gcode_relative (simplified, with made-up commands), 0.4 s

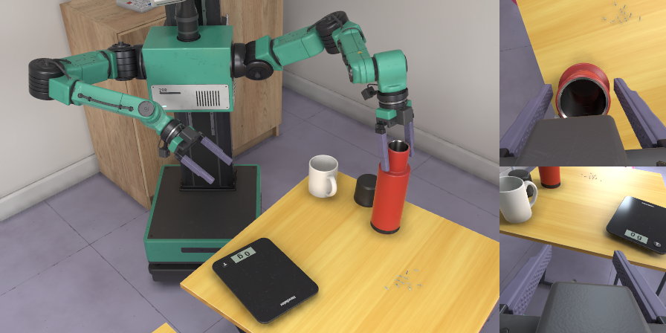R 389 98 128, 41 77 -48, 88 -47 0, 80. L 470 537 220, 20 17 -97, 64 -76 0, 80. Camera 1541 227 1008, -80 -3 -60, -2 100 -2

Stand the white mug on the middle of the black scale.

T1 G91 G1 X0.2 Y0.3 Z-0.2
T2 G91 G1 X-1.8 Y-1.3 Z10.6
